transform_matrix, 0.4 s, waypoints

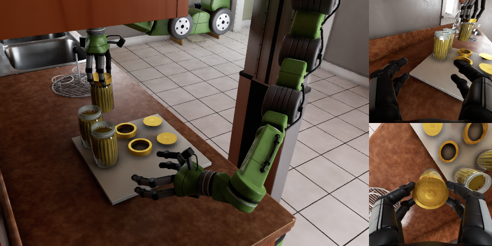R 515 -265 1084, 0 1 -100, 67 74 1, 58, tips 19 -37 146, 18 37 146, -18 38 146, -18 -38 146. L 603 145 992, 35 -91 -21, -93 -36 0, 94, tips 18 55 146, 18 -55 147, -18 -56 147, -18 55 147. Base. Camera 985 682 1555, -57 -63 -53, -76 65 4
right matrix: -0.740 0.673 0.003 0.515 0.673 0.740 0.012 -0.265 0.006 0.011 -1.000 1.084; gripper: 0.058; thumb: 0.019 -0.037 0.146; index: 0.018 0.037 0.146; middle: -0.018 0.038 0.146; ring: -0.018 -0.038 0.146
left matrix: 0.076 -0.935 0.347 0.603 -0.196 -0.356 -0.914 0.145 0.978 0.001 -0.211 0.992; gripper: 0.094; thumb: 0.018 0.055 0.146; index: 0.018 -0.055 0.147; middle: -0.018 -0.056 0.147; ring: -0.018 0.055 0.147
base: 0.000 0.000 0.000

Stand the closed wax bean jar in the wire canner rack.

right matrix: -0.899 0.437 0.005 0.518 0.437 0.899 0.005 -0.427 -0.002 0.006 -1.000 1.089; gripper: 0.043; thumb: 0.019 -0.013 0.140; index: 0.020 0.003 0.136; middle: -0.016 0.003 0.135; ring: -0.016 -0.002 0.135
left matrix: 0.076 -0.935 0.347 0.604 -0.196 -0.356 -0.914 0.144 0.978 0.002 -0.210 0.992; ring: -0.018 0.055 0.146
